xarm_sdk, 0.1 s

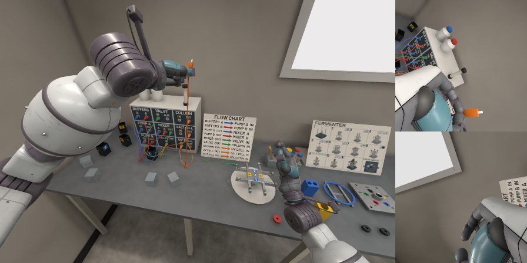R 525 -316 1194, 27 55 79, 92 -38 -6, 6, tips 24 39 133, 26 78 135, 8 54 93. L 652 -17 1412, 50 -85 -16, -74 -51 43, 0, tips 24 -48 133, 28 -64 136, 9 -54 88. Base. Camera 151 -6 1537, 82 -6 -58, -7 -100 0
right.set_servo_cartesian([525.4, -315.6, 1193.6, -4.1, -37.8, -109.7])
right.set_gripper_position(45)
right.move_thumb(24.1, 39.3, 133.4)
right.move_index(26.2, 77.7, 135.3)
right.move_middle(8.4, 54.3, 93.1)
left.set_servo_cartesian([652.1, -17.5, 1412.2, 110.2, -62.5, 12.1])
left.set_gripper_position(0)
left.move_thumb(23.6, -48.1, 132.9)
left.move_index(28.3, -63.8, 135.6)
left.move_middle(9.0, -54.3, 87.6)
base.move(0.0, 0.0, 0.0)

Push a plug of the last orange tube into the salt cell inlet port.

right.set_servo_cartesian([525.8, -315.6, 1193.5, -4.1, -37.8, -109.7])
right.move_thumb(24.0, 39.3, 133.4)
right.move_index(26.8, 78.2, 135.0)
right.move_middle(8.3, 54.4, 93.2)
left.set_servo_cartesian([644.9, -22.3, 1357.3, 118.0, -57.1, 8.3])
left.set_gripper_position(4)
left.move_thumb(24.6, -52.1, 131.5)
left.move_index(29.1, -58.7, 132.5)
left.move_middle(9.0, -54.2, 87.5)
base.move(0.0, -0.1, 0.0)
